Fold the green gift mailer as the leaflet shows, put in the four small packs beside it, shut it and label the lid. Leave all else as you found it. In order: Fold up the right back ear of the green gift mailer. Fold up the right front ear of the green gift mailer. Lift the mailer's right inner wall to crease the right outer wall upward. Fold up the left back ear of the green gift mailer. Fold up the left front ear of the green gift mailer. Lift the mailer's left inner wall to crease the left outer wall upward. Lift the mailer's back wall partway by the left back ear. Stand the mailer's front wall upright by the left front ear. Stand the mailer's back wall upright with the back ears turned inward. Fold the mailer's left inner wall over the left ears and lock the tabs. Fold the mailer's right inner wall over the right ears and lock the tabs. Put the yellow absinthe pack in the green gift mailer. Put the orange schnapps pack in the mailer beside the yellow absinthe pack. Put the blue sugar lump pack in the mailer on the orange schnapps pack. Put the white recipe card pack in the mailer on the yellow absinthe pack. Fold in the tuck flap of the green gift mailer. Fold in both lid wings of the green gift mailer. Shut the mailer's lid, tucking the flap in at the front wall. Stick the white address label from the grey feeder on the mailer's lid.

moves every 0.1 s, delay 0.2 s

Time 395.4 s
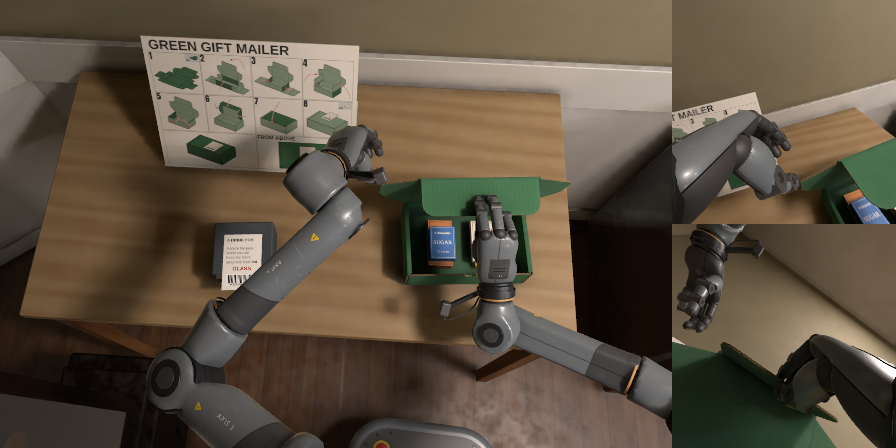C569 R560750353498515599500401515000t517540622i524556626m506557625r486543557e640752263 L511739370544590502502501400034t517478624i526428625m506428624r487460566e439729275

R500509506497500500500
R501499503489500500500
R501487501480500499500 L499501502
R501479500475500499500
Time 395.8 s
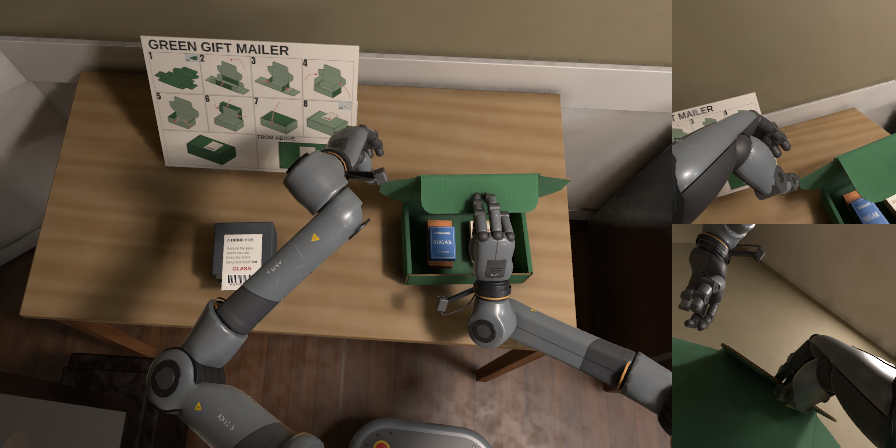C569 R560752355498510599500401510002t517540623i524558626m506559626r486543557e637753265 L511739369544590502502501400034t517478624i526428625m506428624r487460566e439729275

R501477501473500499500e508497496
R501479503474500499500e502496503 L501500500
R501479506475500499500t501513494e497494510
R500484505480500500500e495494512
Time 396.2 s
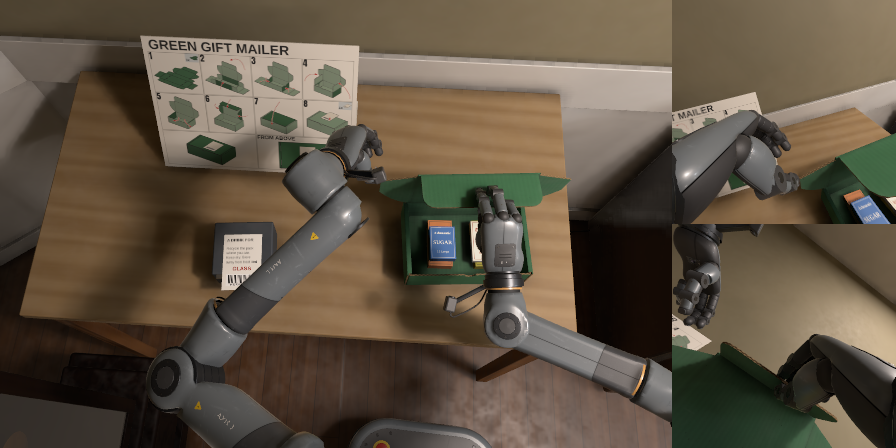C569 R560744355498544590499410544000t517540622i524556626m506556625r486543557e642752262 L511739370544590501502501400034t517478624i526428625m506428624r487460566e439729275

R500492502490500500500e497496507
hold
hold
hold
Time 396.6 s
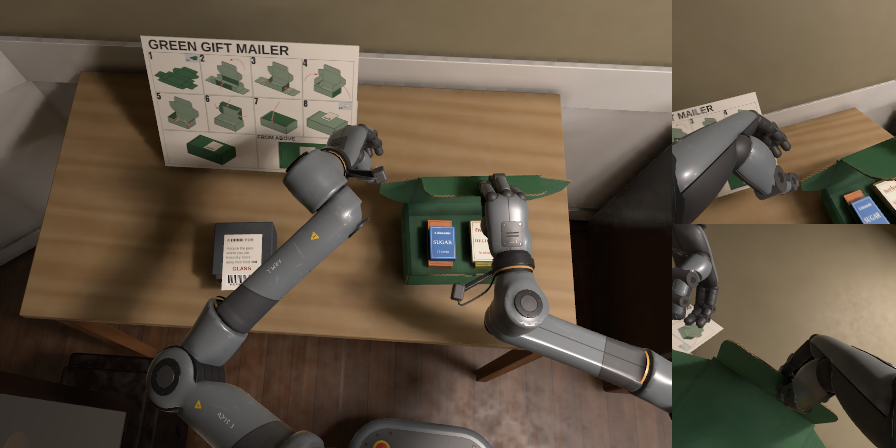C569 R560740356498563578499422563000t517541621i524555626m506556625r486543557e641750266 L511739370544590501502501400034t517478624i526428625m506428624r487460566e439729275

hold
R500498504497500500500t501506498i500495498m500496498
R500496507495500500500t500499500i500499500m500499500
Ri500501500m500501500
R501496499498500500500t500499500i500502500m500502500
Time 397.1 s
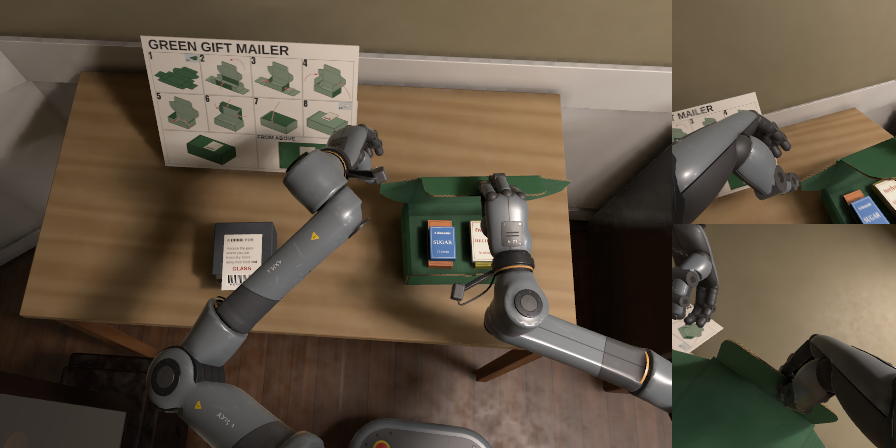C569 R560740357498564577499423564000t517541621i524555626m506556625r486543557e640749266 L511739370544590501502501400034t517478624i526428625m506428624r487460566e439729275

R507485485497499501500t500499500i500503500m500503500
R515474474494499502500t500498500i500503500m500503500
R530477479487497504500t500490501i501510500m500509500r500499504e525489489
R544485492480495506500t500483501i501514499m500513499r500499505e534481485
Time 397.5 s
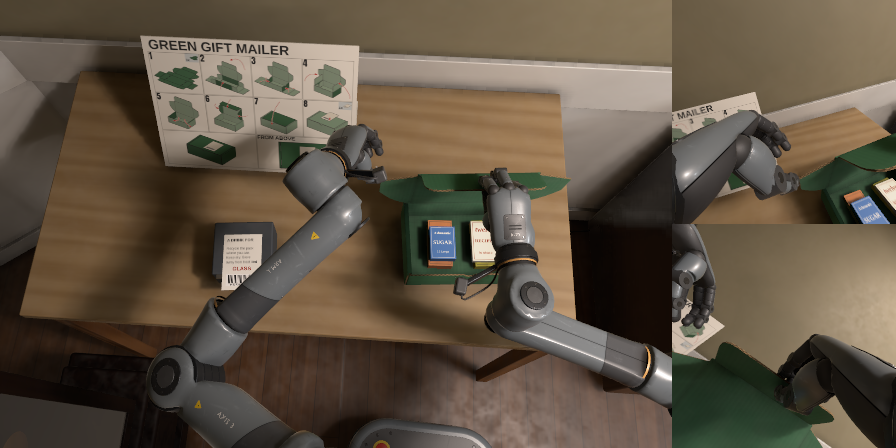C569 R561737356498568574499426568003t517538622i524558626m506558625r486543557e641748267 L511739370544590501502500400034t517478624i526428625m506428624r487460566e439729275

R550491501477494507500t500485501r500499505e536477482
R550494505477494508500t500492501r500499505e532475483
R547500511477495509500i500502500r500499505e525476488
R543505519477496510500r500499504
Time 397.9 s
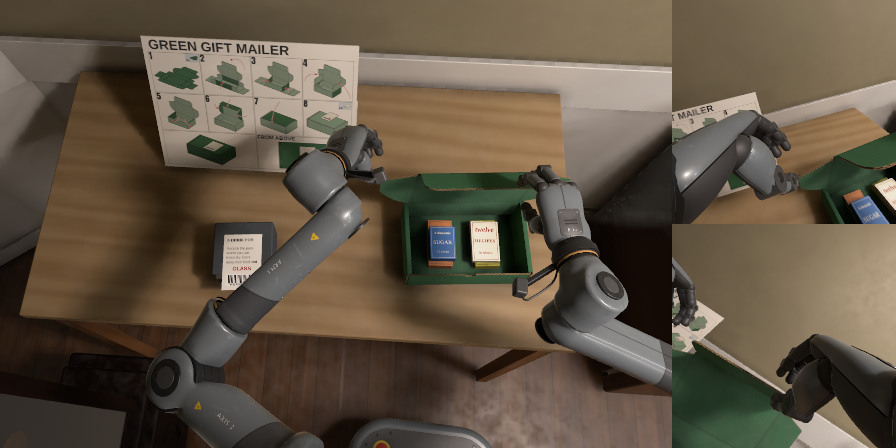C569 R577730350487583554500446584029t517524623i526570625m506570625r487542561e654742260 L511739370544590501502501400034t517478624i526428625m506428624r487460566e439729275

R539511530478496511500
R536518538480497512500
R533522543481498513500
R529521541483498512500
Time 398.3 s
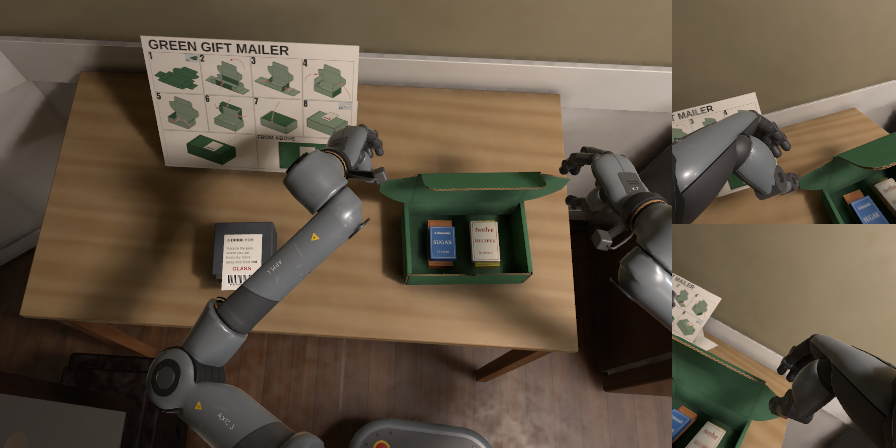C569 R596732357471593522499476597034t517522624i526572625m506572624r487540566e661733258 L511739370544590502502501400034t517478624i526428625m506428624r487460566e439729276

R517513525489499507500
R506505508
hold
R499500498
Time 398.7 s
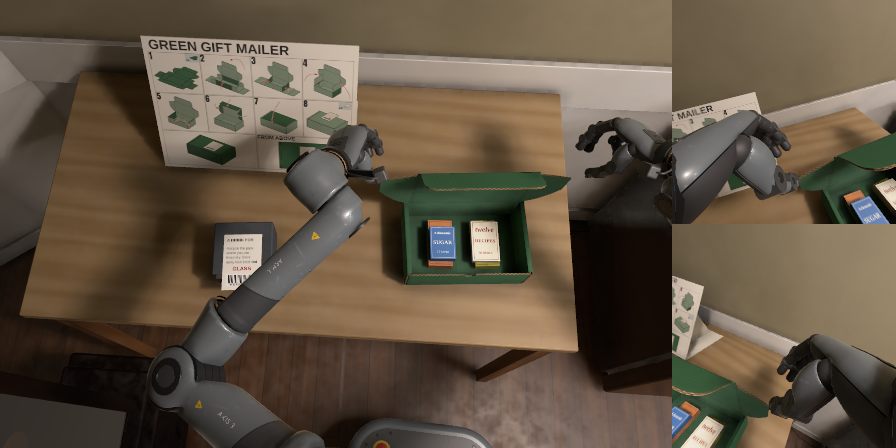C569 R607739372456590499498500600033t517522624i526572625m506572624r487540566e657729267 L511739370543590501502501400034t517478624i526428625m506428624r487460566e439729275

hold
hold
R499501501
R499501500
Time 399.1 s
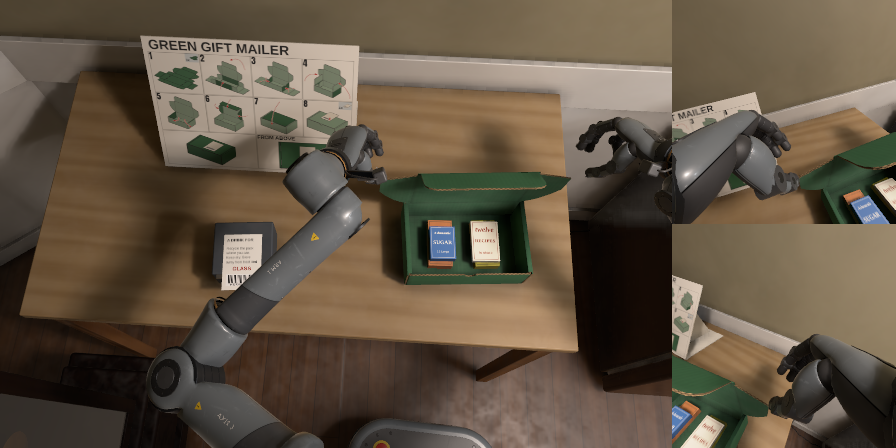C569 R607739371456590499498500600033t517522624i526572625m506572624r487540566e657729267 L511739370544590502502501400034t517478624i526428625m506428624r487460566e439729275

hold
hold
hold
R495510499501500500500t500503500i500496500m500497500 L505510500t500497500i500503500m500502500
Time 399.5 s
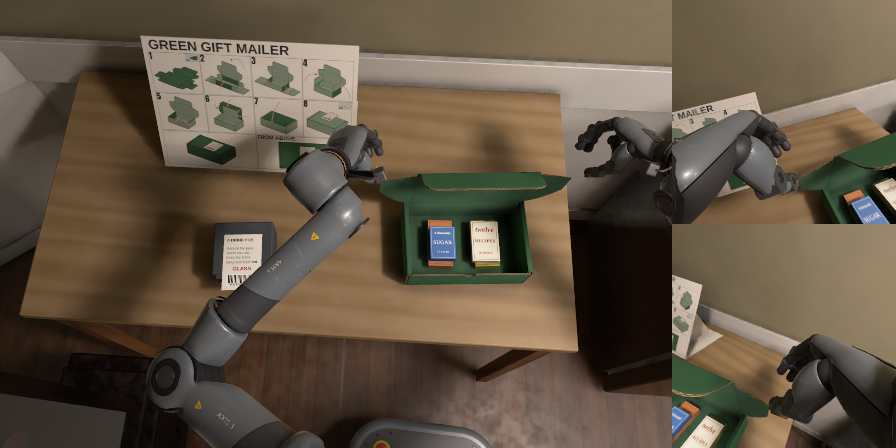C569 R607740372456590499498500600033t517522624i526572625m506572624r487540566e657729267 L511739370544590501502501400034t517478624i526428625m506428624r487460566e439729275

R490520498t500505500i499494500m500495500 L510520499501501500500t500495500i500505500m500504500
R488525497502501500500t500505500i499494500 L512525499502501500500t500495500m500504500
R489524498t500505500i499494500m500495500 L513524499t500495500i500505500m500504500
R488525497502501500500t500504500i499494500m500495500 L513524499502500500500t500496500i500505500m500504500
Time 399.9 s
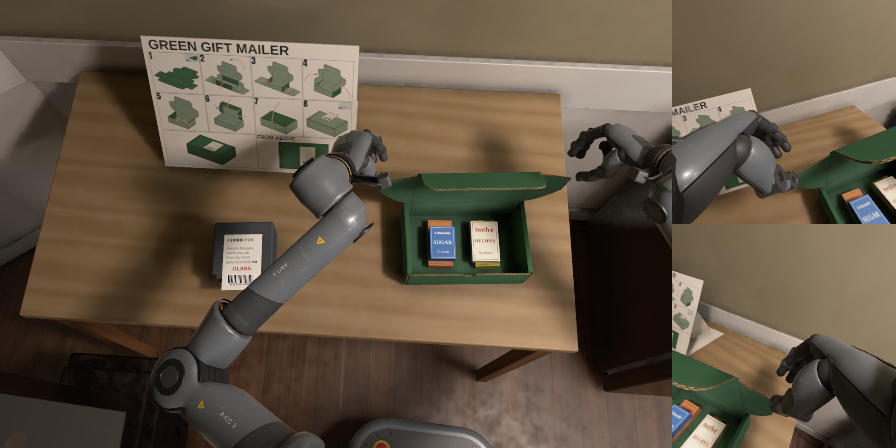C569 R604745371456590500499499600026t517525624i525568625m506568624r487540566e657732266 L514744370544590502501501400028t517475624i525431625m506430624r487460566e440731275

R489522497t500504500i499494500m500495500 L512522499t500496500i500505500m500504500
R493514498t500504500i499493500m500495500 L507514499502500500500t500496500i499505500m500505500
R498505499501500501500t500504500i499493499m500495500 Lt500496500i499505500m500505500
Rt500505500i499493499m500495500 Lt500496500i499505500m500505500
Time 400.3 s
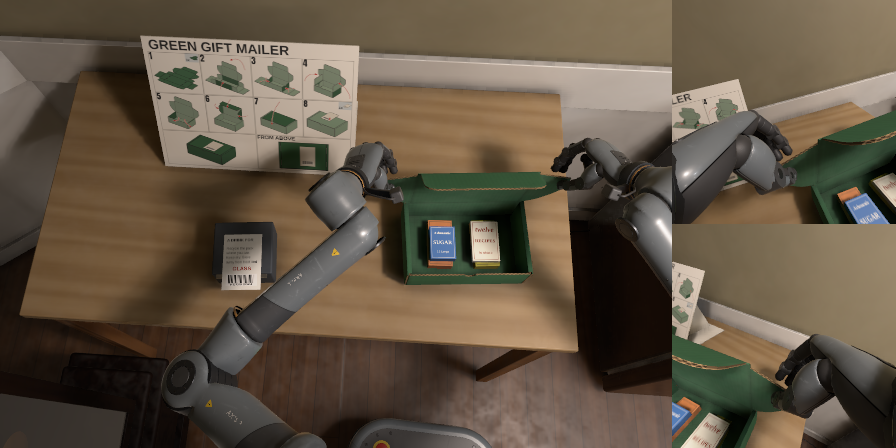C569 R600755370456590503500496600015t517530624i525561625m506563625r487540566e655737263 L519754370544590504501504400018t517470624i525437625m506435624r487460566e442736274

R500499500500500500500t500505500i499494500m500495500 L500500500t500496500i499506500m500505500
Rt500505500m500495500 Lt500496500i499506500m500505500
Rt500505500m500495500 Lt500495500i499506500m500505500
Rt500505498i500495498m500498499 Lt500495500m500505500
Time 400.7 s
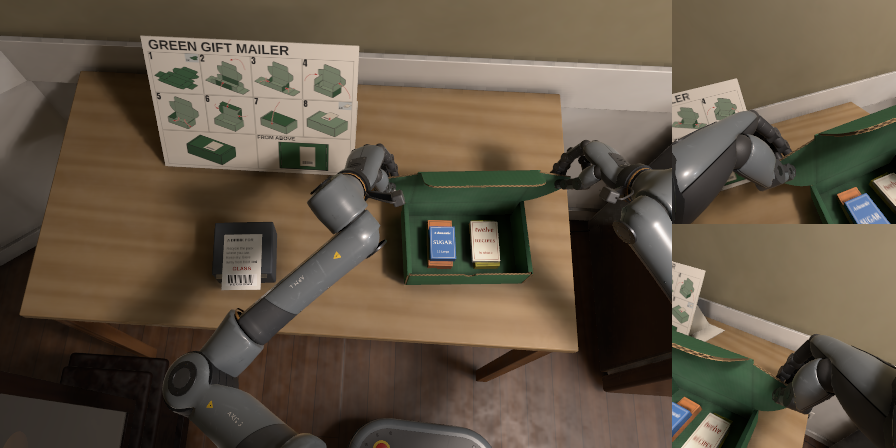C569 R600755370456590504500496600003t517535624i524553625m506556625r487540566e655738263 L519755370543590505501505400007t517465624i524443625m506441624r487460566e443737274

Rt502516494i499490496m500494496r500500498 Lt500499500i500502499m500505500
Rt504526488i499484493m500490493r500500497 Lt501494498i500505498m500502499
Rt504529486i499483492m500488493 Lt502482493i499511496m500506496r500500498
Rt504529486i499482492r500500497 Lt504471487i499516493m500510493r500500497
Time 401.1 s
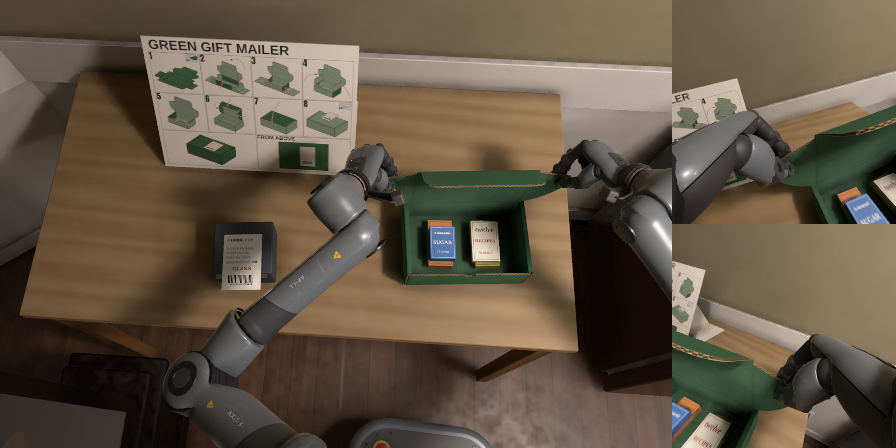C569 R600756370456590503500496600000t517538623i524552625m506553623r487540565e655738263 L519755370543590505501505400001t517464624i524447625m506447625r487460566e443737274

Rt504528487r500500497 Lt504470485i499517492m500512493
R501498499 Li499518492r500500497
Rr500500497 L500498499r500500497
R501498499 Lt504471486
Lr500500497
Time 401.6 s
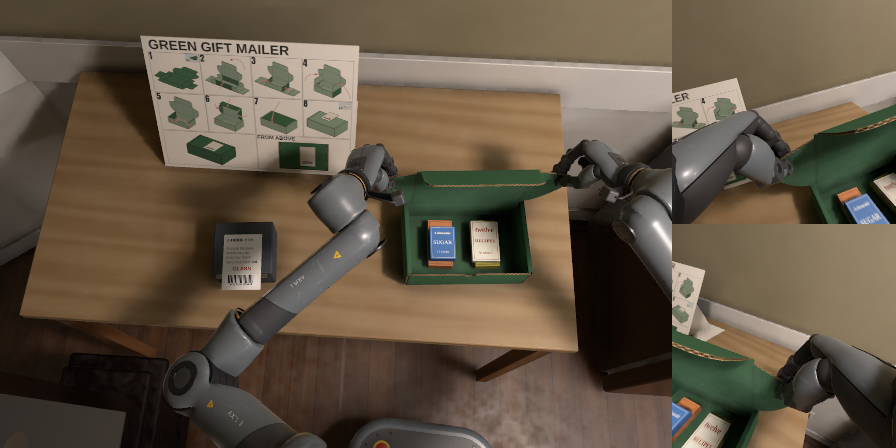C569 R600755370456590504500496600000t516539623i524552625m506553623r487540561e655738263 L519755370544590505501505400000t516461623i524448625m506447623r487460563e443737274

Rm500489494r500501498
hold
R501499499499503500500 L499499500498498500500r500499498
R501499499496509500500r500501499 L499499499495491499500
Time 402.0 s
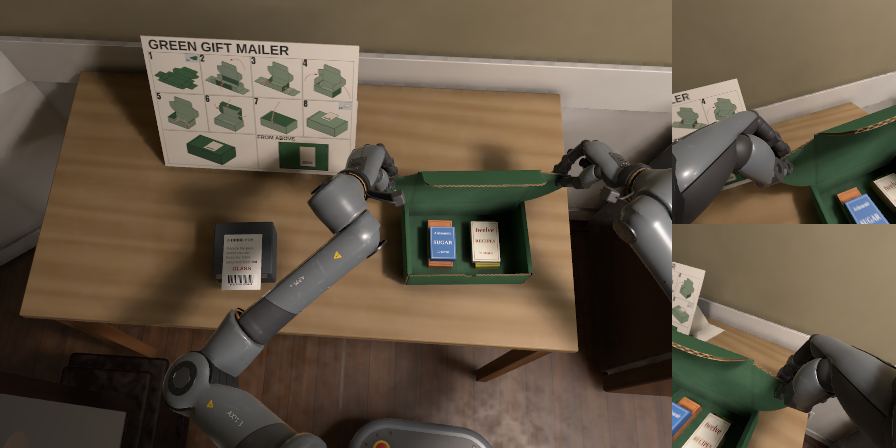C569 R600755370456590504500496600000t516539623i524552625m506553623r487541559e655738263 L519754370544590505501505400000t516461623i524448625m506447624r487460560e443737274

R501499498493514500500 L499500498493485499500
R501499498492517501500 L499500498493483500500t505471486r500499499
R500499497493518501500 L500499497493483500500
R500500495493518500500 L500499494493482499500e507501507
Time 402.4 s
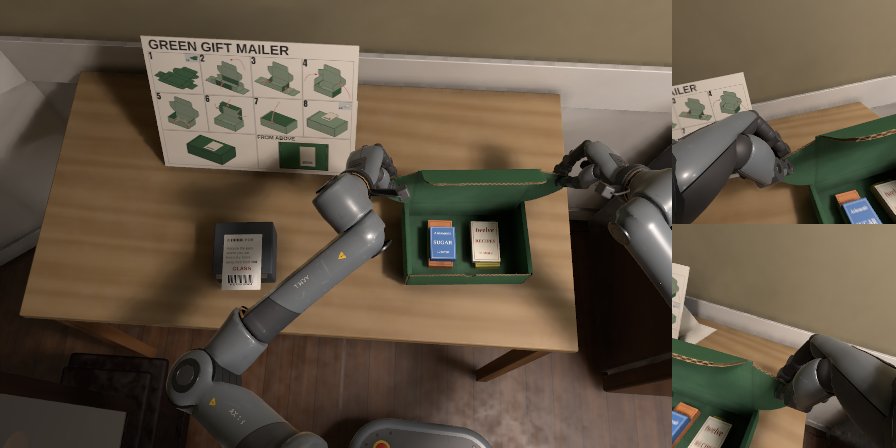C569 R600755370456590504512501599000t516538623i524551625m506553623r487542557e654738263 L519755369544590504513499401000t516461623i524448625m506447624r487459558e444738275

R500500492493517501500 L500500492494482499500e506501506
R499499492494517501500t506529486r500501499 L501499492494482499500
R498499492494518501500 L502499492494482499500
R497499493494518502500 L503499493494482498500t507471486i499515493m500515492r500499499
